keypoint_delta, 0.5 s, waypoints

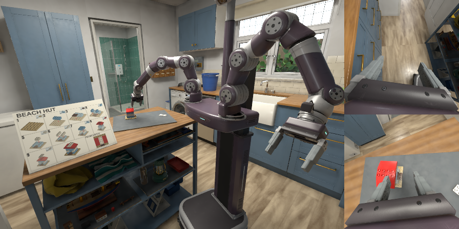R -329 334 1359, -27 81 52, 89 1 45, 62. L 329 282 413, -60 74 -30, -41 3 91, 94. Base. Camera 464, -1 31 95, 100 4 0

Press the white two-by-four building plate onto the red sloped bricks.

R639504534494508441438508473 L500500500500500500499500500 B500500500
